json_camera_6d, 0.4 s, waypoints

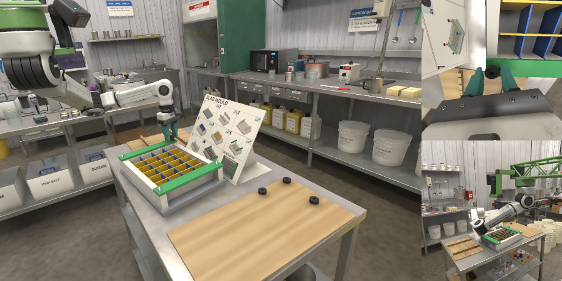R -186 -21 1141, 7 92 40, -63 35 -69, 38. Base. Camera 526, -7 -92 -39
{"arm": {"position": [-0.186, -0.021, 1.141], "rotation": [0.771, 0.201, -0.605, -0.633, 0.349, -0.691], "gripper": 0.038}, "base": [0.000, 0.000, 0.000]}

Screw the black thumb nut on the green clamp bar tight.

{"arm": {"position": [-0.186, -0.021, 1.141], "rotation": [0.770, 0.199, -0.606, -0.634, 0.346, -0.692], "gripper": 0.000}, "base": [0.000, 0.000, 0.000]}
